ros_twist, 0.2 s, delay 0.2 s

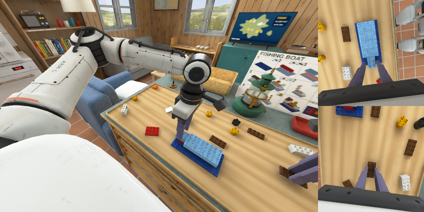R 489 -237 44, 0 1 -100, 100 -8 0, 24. L 406 127 70, 1 0 -100, -100 4 -1, 42. Base. Camera 138 49 432, 61 45 -65, 59 -80 0

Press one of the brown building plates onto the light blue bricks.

right_twist: {linear: {x: -0.089, y: 0.203, z: 0.051}, angular: {x: 0.00, y: -0.01, z: 0.02}}
right_gripper: {position: 0.012}
left_twist: {linear: {x: 0.134, y: 0.165, z: 0.041}, angular: {x: 0.00, y: 0.00, z: -0.10}}
left_gripper: {position: 0.031}
cmd_vel: {linear: {x: 0.000, y: 0.000}, angular: {z: 0.00}}
